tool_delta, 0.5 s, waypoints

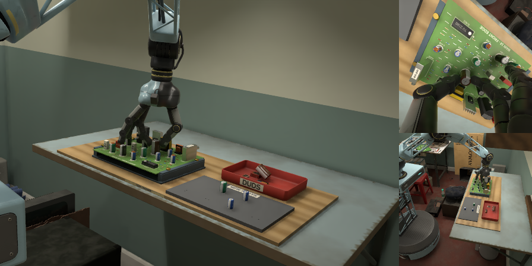R -100 333 1140, -3 100 0, -99 -3 13, 19, tips 0 -22 175, 30 94 176, 0 20 177, -30 95 176. Base. Camera 1213, 2 26 97, 100 -8 0

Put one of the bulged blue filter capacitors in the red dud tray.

R501501498500500500511t500494500i500516491m500506500r500514492 B500500500
